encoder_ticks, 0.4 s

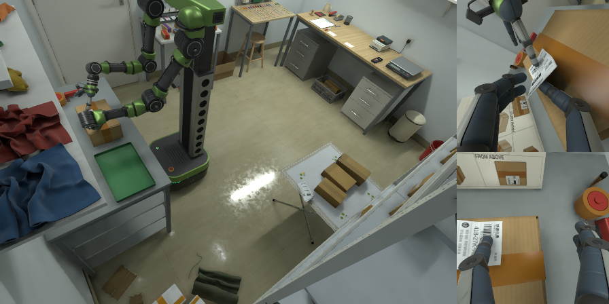R joints -3 3 103 34 -75 77, 606 -157 149, 58 -11 -81, 1 -99 14, 126, tips 0 -76 145, 12 75 147, -12 74 147. L joints -3 28 65 31 -106 -60, 616 10 175, 7 -90 -42, -48 34 -81, 19, tips 0 18 145, 12 -19 147, -12 -18 147. Torso joints 715. Base. Camera 716 1268 1333, -46 -43 -77, -80 57 16
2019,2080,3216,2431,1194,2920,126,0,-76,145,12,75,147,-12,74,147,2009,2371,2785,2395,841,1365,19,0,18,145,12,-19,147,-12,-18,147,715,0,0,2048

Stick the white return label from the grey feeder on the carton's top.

2011,2081,3209,2407,1194,2921,118,0,-71,147,12,74,147,-12,74,146,2009,2379,2771,2394,846,1362,43,0,32,145,12,-27,147,-12,-27,147,715,0,0,2048
